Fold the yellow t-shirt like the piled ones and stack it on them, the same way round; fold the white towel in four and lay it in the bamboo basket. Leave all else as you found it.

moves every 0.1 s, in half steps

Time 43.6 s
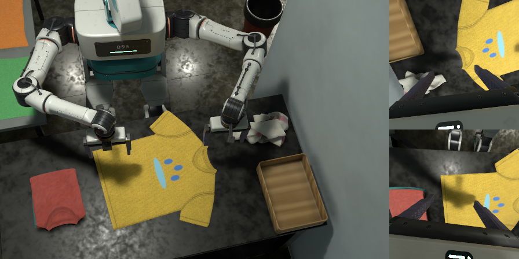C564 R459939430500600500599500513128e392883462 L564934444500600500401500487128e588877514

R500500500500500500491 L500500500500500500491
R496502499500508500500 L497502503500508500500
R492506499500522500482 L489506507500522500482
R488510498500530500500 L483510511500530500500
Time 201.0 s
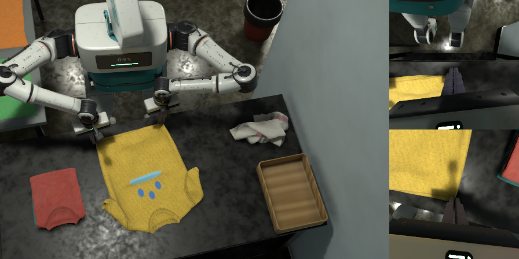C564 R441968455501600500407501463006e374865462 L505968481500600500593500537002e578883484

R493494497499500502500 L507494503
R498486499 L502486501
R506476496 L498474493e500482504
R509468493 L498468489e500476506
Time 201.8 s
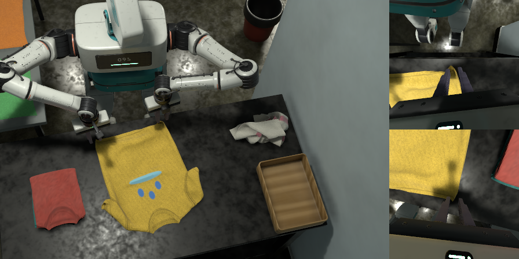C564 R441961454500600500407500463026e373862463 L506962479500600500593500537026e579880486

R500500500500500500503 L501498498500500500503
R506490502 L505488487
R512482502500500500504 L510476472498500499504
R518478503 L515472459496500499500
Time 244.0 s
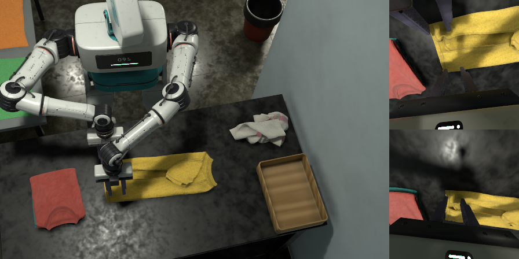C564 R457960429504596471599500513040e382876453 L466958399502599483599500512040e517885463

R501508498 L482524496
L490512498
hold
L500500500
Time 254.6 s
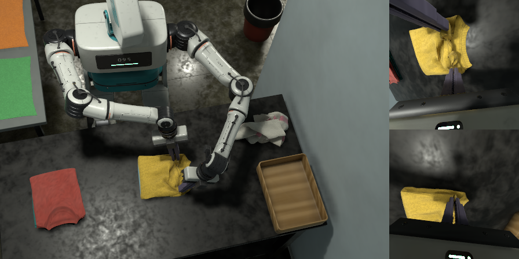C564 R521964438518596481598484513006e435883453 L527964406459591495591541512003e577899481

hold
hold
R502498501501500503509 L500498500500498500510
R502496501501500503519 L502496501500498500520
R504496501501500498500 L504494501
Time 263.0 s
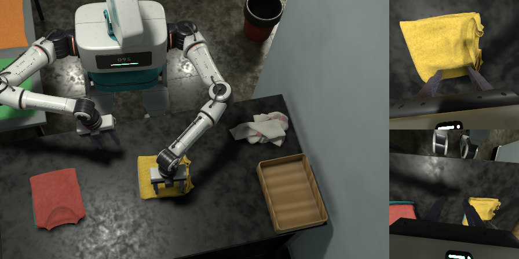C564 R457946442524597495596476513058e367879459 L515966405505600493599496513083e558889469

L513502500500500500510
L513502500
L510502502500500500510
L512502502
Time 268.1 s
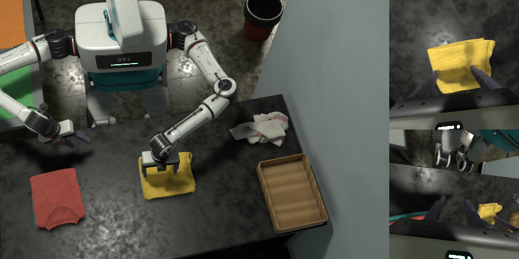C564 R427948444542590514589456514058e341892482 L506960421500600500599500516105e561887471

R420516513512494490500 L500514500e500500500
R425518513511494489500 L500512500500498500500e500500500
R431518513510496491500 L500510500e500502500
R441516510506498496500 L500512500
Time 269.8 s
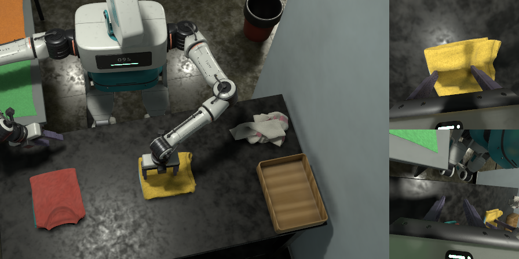C564 R404954448549584524584447513058e333898497 L506966421500600500599500517105e561889471

hold
hold
L500502500
L499502502
L494504504500496500500
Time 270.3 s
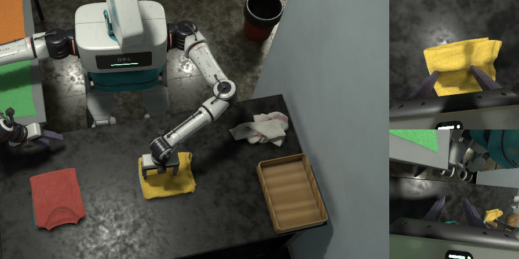C564 R404954448549584524584447513058e333898497 L506967421500600500599500517105e561889471

L490502505500492500500
L487502506500490500500
L485502507500490500500
L485502507500490500500
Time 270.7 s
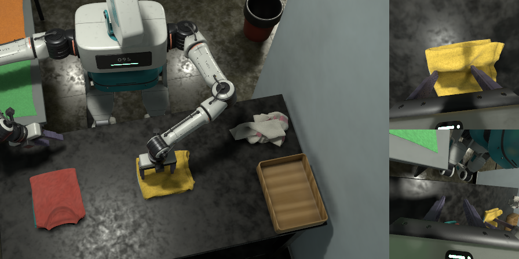C564 R404954448549584524584447513058e333898497 L503967422500600500597500524105e560889470

L482504508500488500500
L482504508500486500500
L482502508500486500500
L479502509499484502500
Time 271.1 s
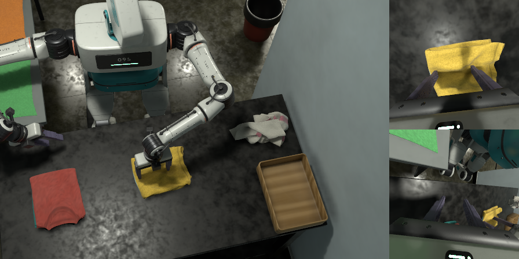C564 R404954448549584524584447513058e333898497 L499968424500600500594500535105e558889469

L478504509499484502500
L479504509502484501500
L479502509502482501500
L478502509500480500500
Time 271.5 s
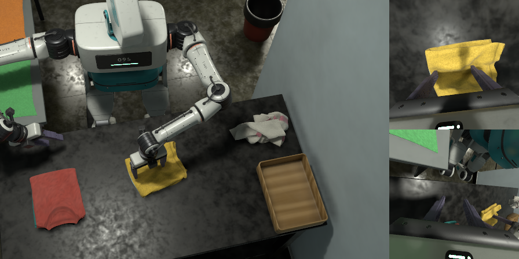C564 R404954448549584524584447513058e333898497 L494968426500600500588500547105e556889468

L475502510500480500500
L475502510499480502500
L476502508499478502500
L476502508500476500500
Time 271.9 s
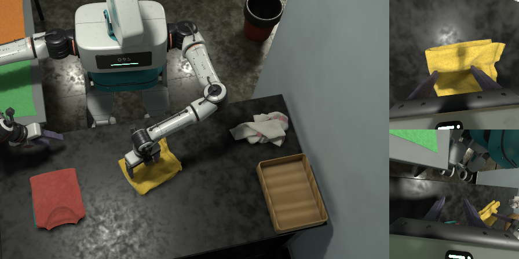C564 R404954448549584524584447513058e333898497 L489968428500600499579500561105e553889467

L473504509502476501500
L474504507502474501500
L476504506499474502500
L485502505499484502500
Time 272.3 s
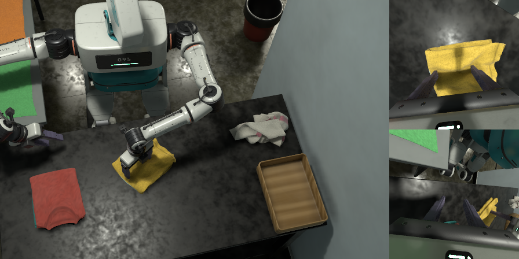C564 R404954448549584524584447513058e333898497 L484968430500600500567500574105e549889466

L495502502
hold
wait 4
L500504500
L496506500500496500500
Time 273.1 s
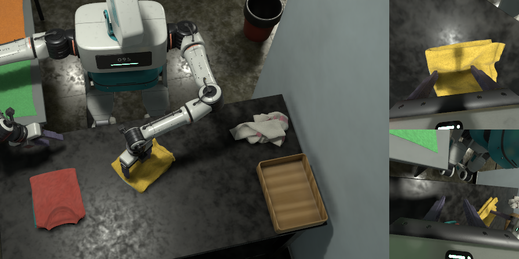C564 R404954448549584524584447513058e333898497 L483968430500600500566500575105e548889465

L489506500500488500500
L484504503500484500500
L482504504499482502500
L480504503499478502500
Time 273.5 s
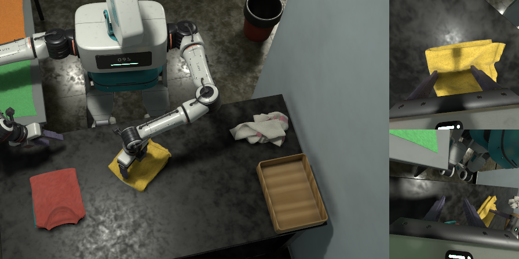C564 R404954448549584524584447513058e333898497 L480968430500600500558500582105e546889465

L479506505500478500500
L476504506500478500500
L476504506499476502500
L476504506499474502500
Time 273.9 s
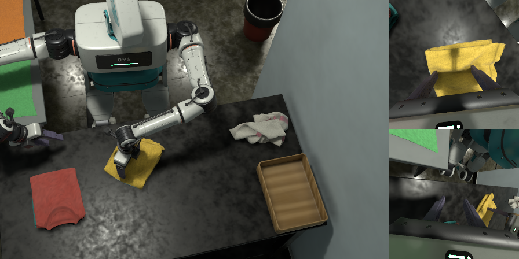C564 R404954448549584524584447513058e333898497 L475968432500600500540500592105e542889464

L476502508499474502500
L475502510499476502500
L475502510499476502500
L475504510500474500500
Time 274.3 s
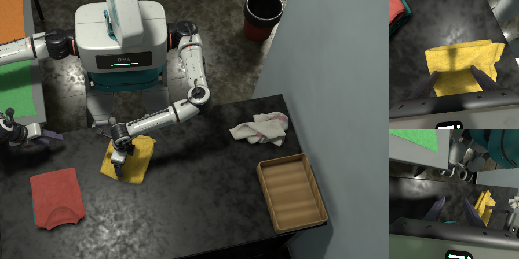C564 R404954448549584524584447513058e333898497 L470968434500600500522500598105e538889463

L475504510500474500500
L474504512500474500500
L474504514497474501500
R500500500 L473504516497474501500
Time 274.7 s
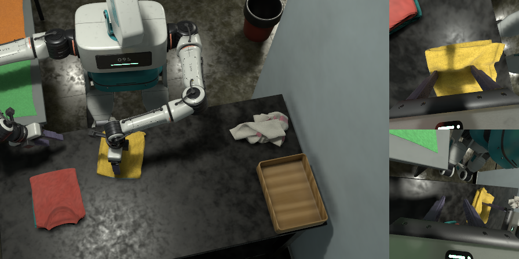C564 R404954448549584524584447513058e333898497 L464968437500600500502500600105e534888463

L475504516500474500500
L474504518500474500500
L476504519499476502500
L478504519499480502500
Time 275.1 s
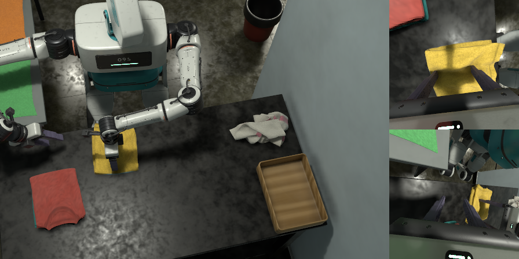C564 R404954448549584524584447513058e333898497 L459968441500600500484500599105e530888462

L480504520500484500500
L483504522500490500500
L487504523
L489504524
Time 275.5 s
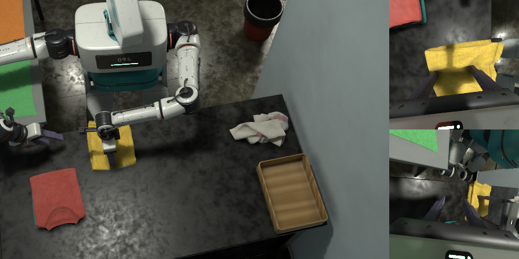C564 R404954448549584524584447513058e333898497 L456968445500600500478500597105e528888462

L491506524498498499500
L492506522
L494504523500500500500
L494504523
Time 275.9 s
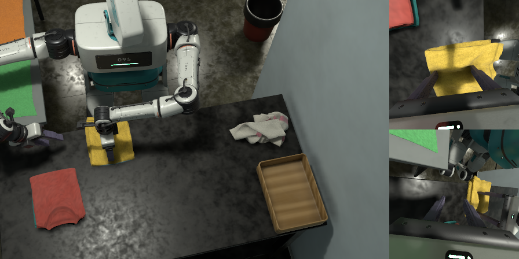C564 R404954448549584524584447513058e333898497 L454968450500600500476500597105e527887462

L494504521
L496504522
L497504520
L497504518
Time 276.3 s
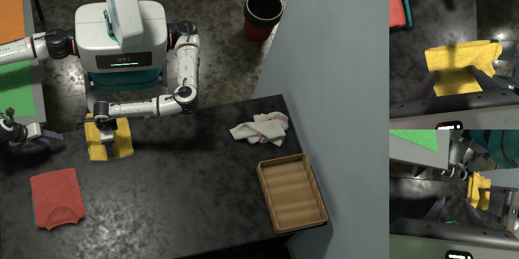C564 R404954448549584524584447513058e333898497 L453968455500600500476500597105e527887462

L497504518
L497504514
hold
hold
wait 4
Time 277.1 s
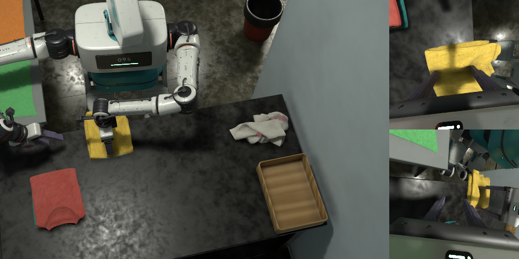C564 R404954448549584524584447513058e333898497 L452968457500600500476500597105e526887462

R500494500 L502500501
R500482500e500480500 L502486501e500482500
R500468500e500462500 L500470500e498464499
R500454500e500454500 L501456498e500454500
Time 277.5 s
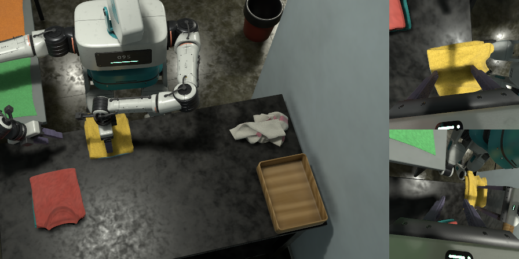C564 R404950448549584524584447513058e333894497 L452965457500600500477500597105e526883462

R500448500e500454500 L501448498e502452501
R500450500e500456500 L501448498e502452501
R500454500e500456500 L500454500e500454500
R500458500e500456500 L500458500e500456500
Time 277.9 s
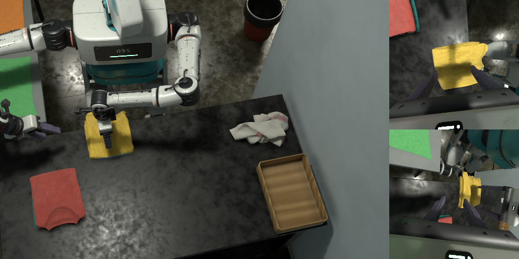C564 R404937448549584524584447513058e333884497 L452952457500600500477500597105e526872462

R500464500e500456500 L500462500e500460500
R500474500e500462500 L500474500e498466499
Re500480500 L500488500
R500498500 L500498500
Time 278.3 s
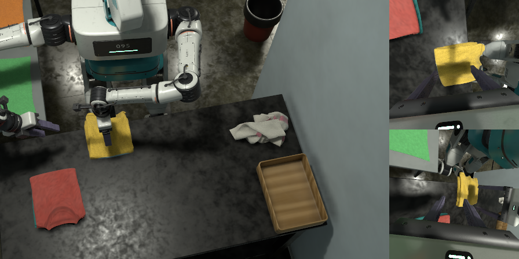C564 R404933448549584524584447513058e333876497 L452948457500600500477500597105e526865462

hold
hold
hold
hold
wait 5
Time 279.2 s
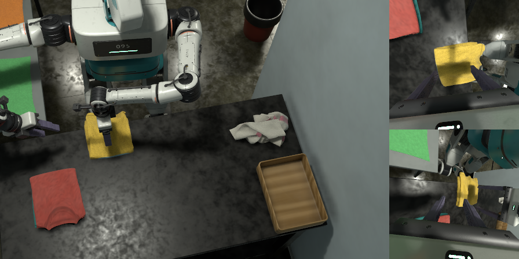C564 R404933448549584524584447513058e333876497 L452948457500600500477500597105e526865462

R502502505 L507498498497512503497
R507504511500500500504 L513498499493526506493
R510506514 L516496497493530506500
R512508515499500502505 L518496498495530507490
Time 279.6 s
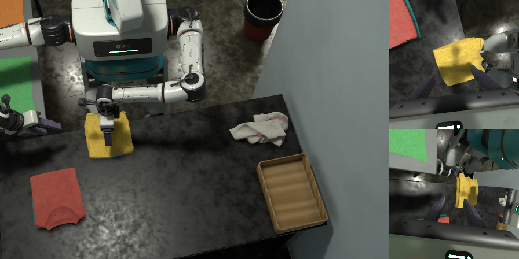C564 R405934451549584524584447513058e333877498 L455947457496600496495504600099e531865463

R511508517 L520496499495530509500
R513508518 L523498502493530508497
R513510518 L524498505493530506500
R514512520500500500504 L523498506493530506496
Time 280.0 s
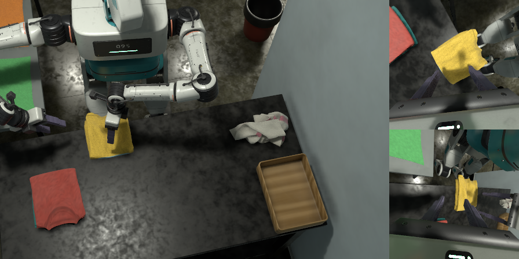C564 R408936455548584524585448513067e332877500 L460946457488599493518509598088e541866464

R514512520 L525498507493530506500
R516514519 L526500512495530507497
R516514519501500503500 L524502515495530507500
R516516519501500503503 L523504519493530506497e539498515
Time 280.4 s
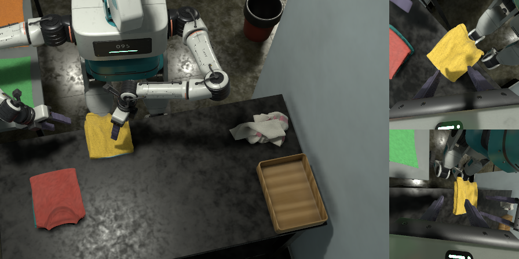C564 R412939459547585524585449513070e332878501 L466947460481598492540515591082e551868466

R516516519 L519504522493530506500e539502515
R516516519 L517504523493528506496e539508515
R517518517 L514508525495528507500e533510514
R517518517500500500504 L511508528495530507497
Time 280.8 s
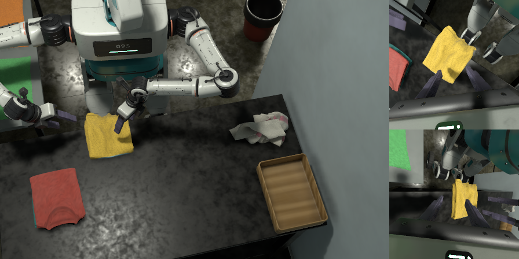C564 R416943463547585524585449513074e332878501 L469948465474596492558522579075e560869470

R516516514 L509508529493530506500
R516516514 L507508528493530506500
R516518514 L505508527495530507500
R516518514499500502500 L505508527495530509500
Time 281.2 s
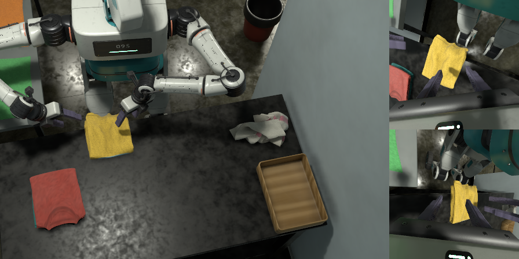C564 R419946466547585524585449513074e332879500 L471949471469595494572528564075e566871473

R515516512 L503508527493530508500
R513516511 L502508524493530506500
R512516509 L500508523495530507500
R512514509502500501500 L501506522493530506500
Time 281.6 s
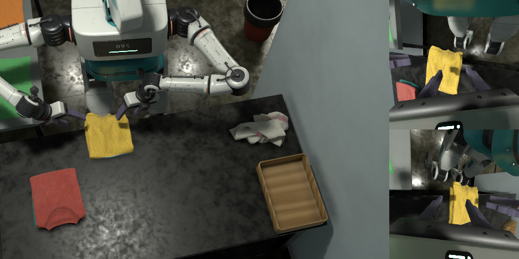C564 R422950469546585524586450513074e333879498 L471951477461592498584536542075e570874476

R510512508 L499506519493530506500
R508512507 L499508519495526507500
R507514511 L497512518495516507500
R506516513499500497500 L496516516495506507500
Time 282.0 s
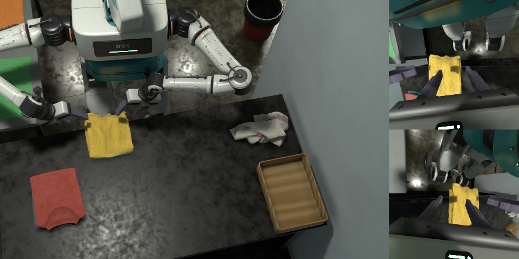C564 R424954471546585525586450513074e333880497 L471954481457590500587542526075e573877477

R507522515500500496500 L496522516495500509500
R509526516500500494500 L496526516493498512500e520526516
R510528514500502489500e497504509 L493530512494498515500e520536520
R510530512500502487500 L492530510493498514500
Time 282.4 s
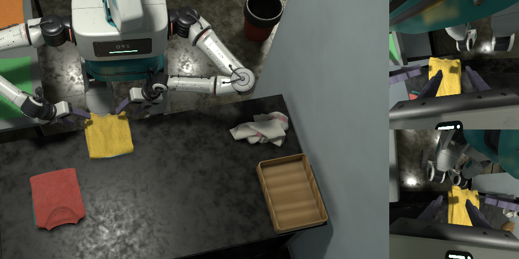C564 R426959474552582525582444512074e333881498 L469959484448585496582551525075e577884481

R510530508500502487500 L493532506492498516500
R511530506501502485500 L492532504492498516500
R511526504502502484500 L493526502492498516500
R509520503501502485500 L493520502493498514500
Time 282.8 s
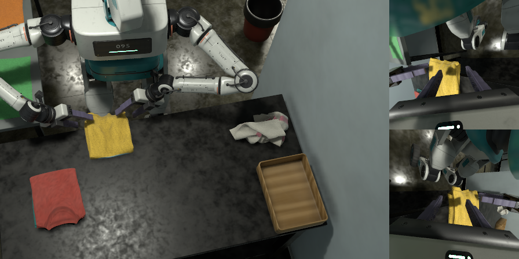C564 R428966475561575525576435510074e333882499 L468966485438578490575562522075e582894488

R506510502 L496512500
R502504501
hold
hold
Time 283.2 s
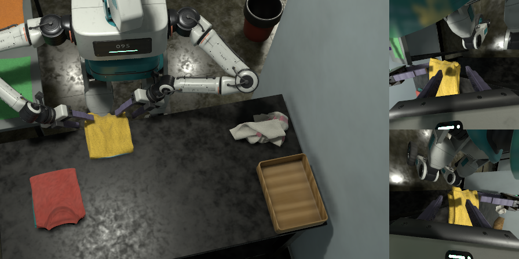C564 R429967476563574525574434510074e333883499 L467967485437577489574564522075e583897490

R506506502502502494500 L495508496497500507500
R512512502502502490500 L489516494495500513500
R518512504502502490500 L485516494494500511500
R522508504499502491497 L482510497495500509497
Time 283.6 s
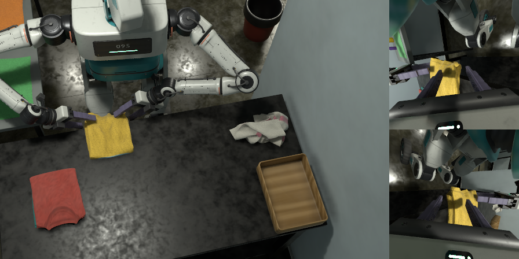C564 R432969476568570524570429508074e333884498 L465970484431571487569570519075e584901493

R521506506498502493500 L480506497495500509500
R519502505500500496482 L482502496497498507482
R512500502 L489500496
R506500500500500500485 L494500498499500502490
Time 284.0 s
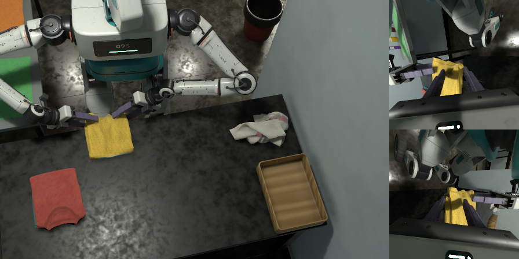C564 R435969477569568524568427508056e334885496 L462970483429568485566573519057e583906494

L496500499499500502490
R500498500500500500490 L498498499500500500490
R500498500500500500490 L500498500500500500490
R500498500500500500490 L500498500500500500490
